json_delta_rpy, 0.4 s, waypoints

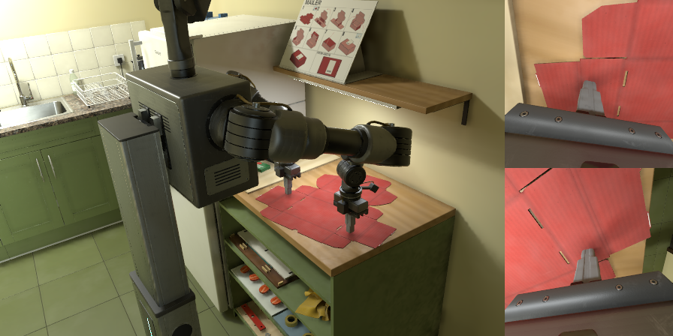R 499 -129 25, 0 0 -100, -2 -100 0, 0. L 506 212 23, -1 -1 -100, -3 -100 1, 0. Base. Camera -369 -974 843, 47 77 -43, 83 -55 -8

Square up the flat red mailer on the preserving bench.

{"right": {"position": {"x": 30.6, "y": -18.6, "z": 14.1}}, "left": {"position": {"x": 30.9, "y": 15.8, "z": 14.2}, "rotation": {"roll": 0.1, "pitch": 0.0, "yaw": 0.1}}, "base": {"forward": -0.1, "left": 0.0, "turn_left": 0.0}}
